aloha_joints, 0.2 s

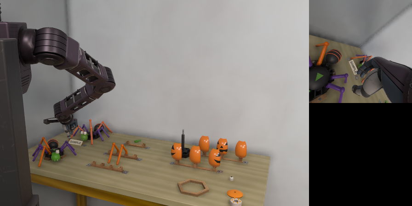R joints 61 28 -109 85 6 -57 96, 541 -86 97, 18 -10 -98, 98 9 17, 28, tips 12 19 104, 20 60 105, 6 60 105, -8 34 55, -18 33 50. Torso joints 840. Base. Camera -887 -440 611, 97 -4 -24, -4 -100 0
[1.072, 0.482, -1.907, 1.490, 0.104, -0.988, 1.669, 0.35, 0.012, 0.019, 0.104, 0.020, 0.060, 0.105, 0.006, 0.060, 0.105, -0.008, 0.034, 0.055, -0.018, 0.033, 0.050, 0.840, 0.000, 0.000, 0.000]

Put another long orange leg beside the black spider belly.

[1.042, 0.551, -1.842, 1.569, 0.101, -1.086, 1.766, 0.35, 0.012, 0.018, 0.105, 0.020, 0.059, 0.105, 0.006, 0.060, 0.105, -0.009, 0.034, 0.055, -0.018, 0.033, 0.050, 0.840, 0.000, 0.000, 0.000]
